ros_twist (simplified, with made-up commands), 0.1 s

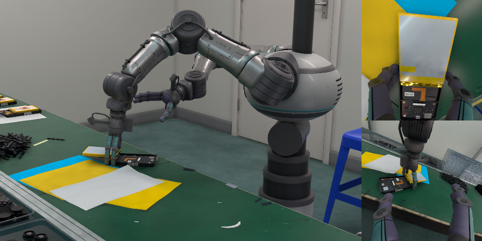R 331 187 852, 42 87 -24, 86 -30 41, 83, tips 0 -50 96, 8 49 97, -8 49 97. L 360 331 763, 10 4 -99, 25 -97 -1, 69, tips 0 41 96, 8 -40 97, -8 -39 97. Camera -249 1470 1183, 35 -90 -25, -93 -36 1

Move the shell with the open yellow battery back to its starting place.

right_twist: {linear: {x: 0.000, y: 0.000, z: 0.000}, angular: {x: 0.00, y: 0.00, z: 0.00}}
right_gripper: {position: 0.083}
right_thumb: {thumb_x: 0.000, thumb_y: 0.000, thumb_z: 0.000}
right_index: {index_x: 0.000, index_y: 0.000, index_z: 0.000}
right_middle: {middle_x: 0.000, middle_y: 0.000, middle_z: 0.000}
left_twist: {linear: {x: 0.000, y: 0.000, z: 0.000}, angular: {x: 0.00, y: 0.00, z: 0.00}}
left_gripper: {position: 0.066}
left_thumb: {thumb_x: 0.000, thumb_y: 0.024, thumb_z: -0.002}
left_index: {index_x: 0.000, index_y: 0.015, index_z: 0.000}
left_middle: {middle_x: 0.000, middle_y: -0.018, middle_z: 0.005}
